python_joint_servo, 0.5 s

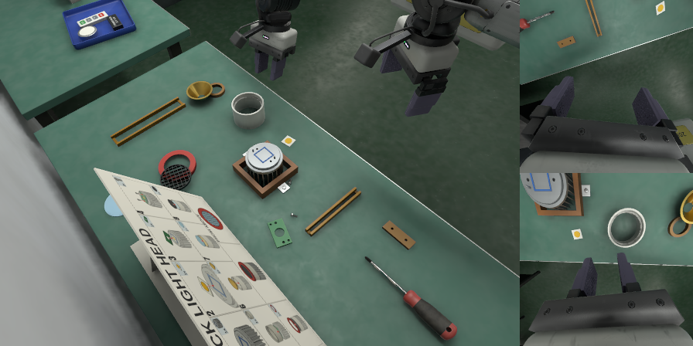R joints 94 47 -93 119 79 -82 -118, 491 -177 983, 25 4 -97, 19 -98 0, 35. L joints 103 40 -82 112 106 -98 -134, 457 144 1115, 2 -6 -100, -47 -88 4, 94. Torso joints 282. Base. Camera 917 358 1537, -32 -47 -82, -76 64 -7
right.servo_j([1.636, 0.813, -1.619, 2.077, 1.384, -1.431, -2.055])
right.gripper.move(0.035)
left.servo_j([1.799, 0.695, -1.423, 1.946, 1.845, -1.715, -2.338])
left.gripper.move(0.094)
torso.move(0.282)
base.move(0.000, 0.000, 0.000)

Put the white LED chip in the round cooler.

right.servo_j([1.494, 0.607, -1.690, 2.053, 1.063, -1.361, -1.800])
left.servo_j([1.799, 0.694, -1.423, 1.946, 1.845, -1.713, -2.338])
